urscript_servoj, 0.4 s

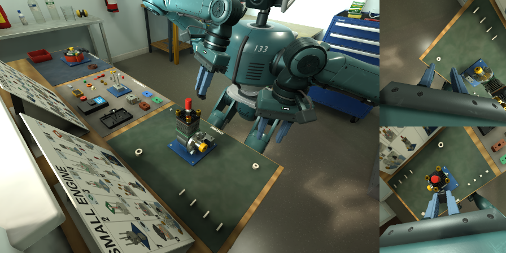R joints 125 10 -93 97 -70 94 -68, 392 15 239, 25 -10 -96, -44 -90 -2, 19. L joints 109 59 -85 115 -72 104 87, 385 247 188, 0 0 -100, 48 -88 0, 38. Torso joints 264. Base. Camera 791 319 528, -56 -49 -67, -67 74 2
servoj([2.1899, 0.1706, -1.6311, 1.6916, -1.2162, 1.6361, -1.1898]) # right
rq_move(211) # right
servoj([1.9019, 1.0261, -1.4910, 1.9986, -1.2579, 1.8221, 1.5223]) # left
rq_move(167) # left
set_torso([0.264])
set_base([0.000, 0.000, 0.0000])

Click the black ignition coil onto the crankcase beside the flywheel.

servoj([2.0480, 0.0883, -1.7358, 1.8697, -1.4736, 1.4083, -1.3066]) # right
rq_move(229) # right
set_base([0.000, 0.000, -0.0004])
